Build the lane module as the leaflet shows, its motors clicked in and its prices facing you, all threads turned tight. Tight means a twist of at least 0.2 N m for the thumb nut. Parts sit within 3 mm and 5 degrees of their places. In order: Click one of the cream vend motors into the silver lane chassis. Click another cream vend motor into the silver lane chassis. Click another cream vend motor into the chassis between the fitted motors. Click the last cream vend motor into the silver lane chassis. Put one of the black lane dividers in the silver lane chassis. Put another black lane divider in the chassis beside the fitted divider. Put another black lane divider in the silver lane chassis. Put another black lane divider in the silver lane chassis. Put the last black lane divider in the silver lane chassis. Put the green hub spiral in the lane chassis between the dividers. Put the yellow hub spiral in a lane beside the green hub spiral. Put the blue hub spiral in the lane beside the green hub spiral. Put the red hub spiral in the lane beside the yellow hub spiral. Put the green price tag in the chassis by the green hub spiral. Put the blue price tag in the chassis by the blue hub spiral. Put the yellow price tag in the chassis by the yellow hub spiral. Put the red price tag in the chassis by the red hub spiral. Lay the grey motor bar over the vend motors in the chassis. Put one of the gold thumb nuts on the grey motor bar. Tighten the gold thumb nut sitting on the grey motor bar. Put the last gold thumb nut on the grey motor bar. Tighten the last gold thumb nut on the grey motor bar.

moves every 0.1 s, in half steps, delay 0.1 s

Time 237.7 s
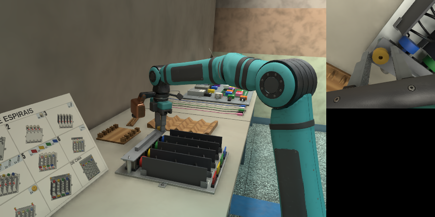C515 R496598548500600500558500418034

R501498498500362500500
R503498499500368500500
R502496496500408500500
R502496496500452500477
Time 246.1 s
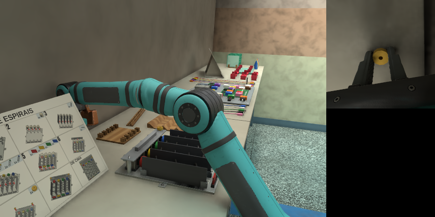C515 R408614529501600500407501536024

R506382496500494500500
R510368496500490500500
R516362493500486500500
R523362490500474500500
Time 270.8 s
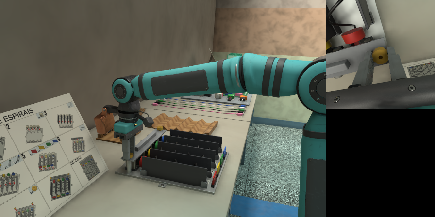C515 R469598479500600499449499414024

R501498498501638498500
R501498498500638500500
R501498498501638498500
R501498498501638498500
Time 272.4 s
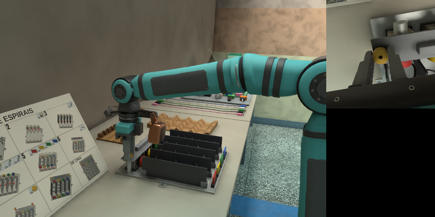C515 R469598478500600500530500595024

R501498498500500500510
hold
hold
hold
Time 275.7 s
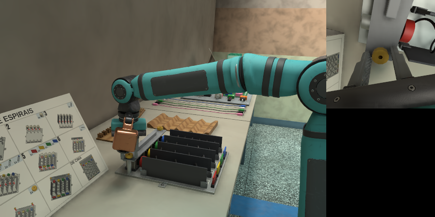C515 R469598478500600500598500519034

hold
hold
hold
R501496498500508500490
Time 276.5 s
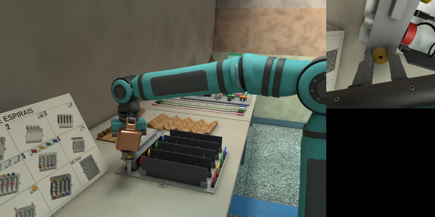C515 R469598478500600500600500509025

R501496498500632500500
R501496498500632500500
R501496498500632500500
R501496498500632500500
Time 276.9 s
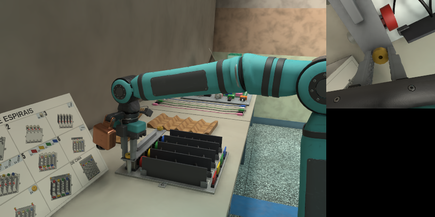C515 R469598478500600500577500436024

R501496498500632500500
R501496498502632501500
R501496498502632501500
R501496498502632501500
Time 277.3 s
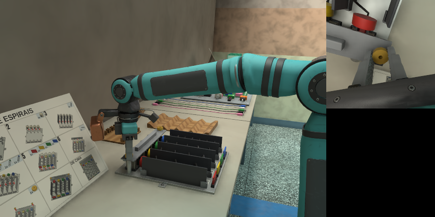C515 R469598478500600500508500400024

R501496498502632501500
R501496498502632501500
R501496498502632501500
R501496498500632500500
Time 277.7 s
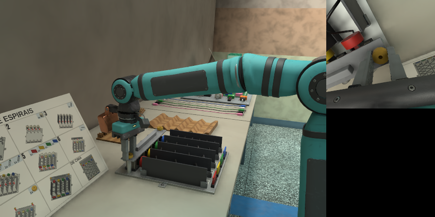C515 R469598479500600500434500425024

R502496496500632500500
R502496496500632500500
R502496496500632500500
R502496496500632500500
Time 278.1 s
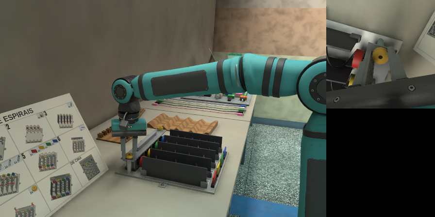C515 R469598479500600500400500494024

R502496496500632500500
R501496498500632500500
R501496498500632500500
R501496498500632500500
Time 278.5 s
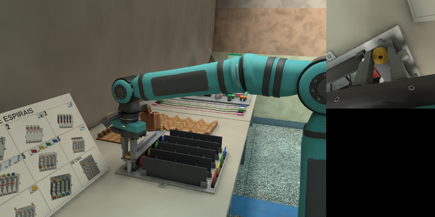C515 R469598479500600500426500567024

R501496498500632500500
R501496498500626500500
R501496498500592500500
hold
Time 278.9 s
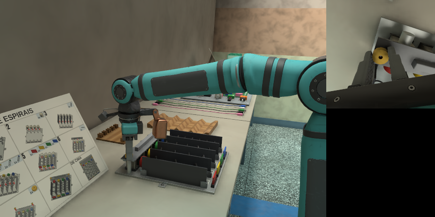C515 R469598478500600500492500600026

hold
hold
hold
R501498498500502500510
R501498498500502500508
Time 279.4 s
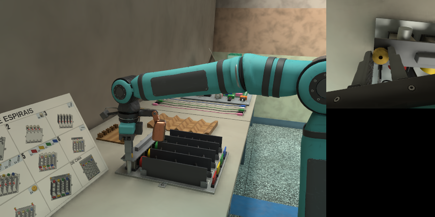C515 R469598478500600500505500600026

hold
hold
R503484497
R508460497
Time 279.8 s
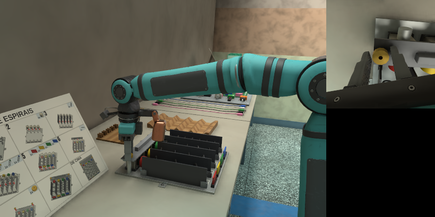C515 R469598479500600500505500600034

R521434491
R538416485
R552408478
R562406476
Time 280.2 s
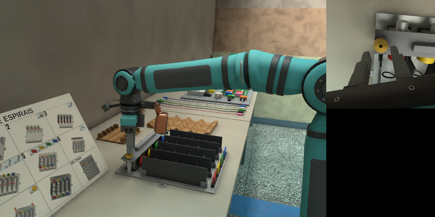C515 R472590477500600500505500600034

R566406475500500500526
R568408476
R564420476
R556440480
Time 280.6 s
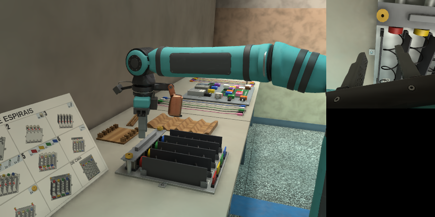C515 R483574473500600500506500600059

R539464484
hold
R509494495
hold
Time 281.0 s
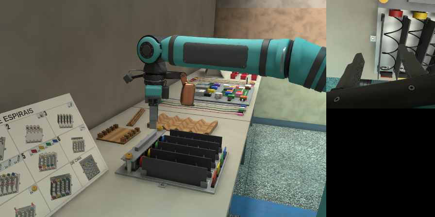C515 R490566471500600500505500600060

hold
hold
hold
hold
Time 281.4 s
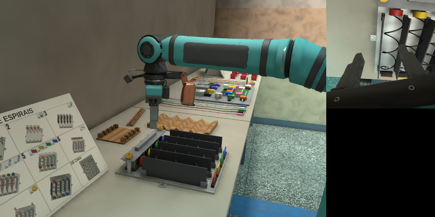C515 R490566470500600500505500600060

hold
hold
hold
hold
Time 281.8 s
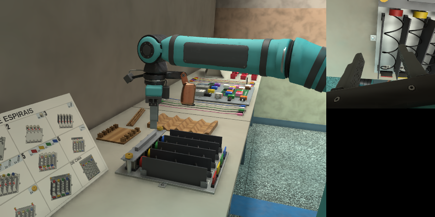C515 R490566470500600500505500600060

done
